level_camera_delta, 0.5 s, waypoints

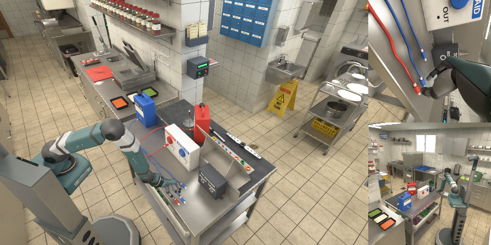R -42 1093 634, 38 80 -46, 79 -3 61, 11, tips 15 28 124, 16 66 125, 6 43 74. Base. Camera 1138, 0 64 77, 100 -1 0

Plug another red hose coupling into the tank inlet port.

R496527481500504501489t501507498i501493498m500500499 B500500500
